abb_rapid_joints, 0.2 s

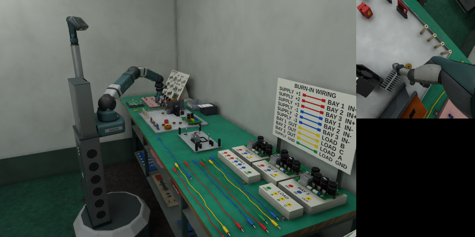R joints -34 58 56 66 -138, 631 338 873, 60 -9 -80, -79 12 -60, 0, tips 80 40 105, 20 42 116, 6 35 74. Torso joints 581. Base. Camera -325 -1685 1527, 45 83 -33, 88 -48 -3
MoveAbsJ [-33.5,57.6,55.9,66.2,-137.9], vmax, fine, tool0;
g_MoveTo 0.0;
Set_thumb [79.7,40.5,105.4];
Set_index [20.1,41.7,115.8];
Set_middle [6.0,34.6,74.0];
Set_torso [581.2];
Set_base [0.0,0.0,0.0];

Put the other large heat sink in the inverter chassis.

MoveAbsJ [-32.8,59.1,53.6,67.1,-138.6], vmax, fine, tool0;
Set_thumb [79.8,40.3,105.4];
Set_index [20.1,41.5,115.7];
Set_middle [6.0,34.5,74.0];
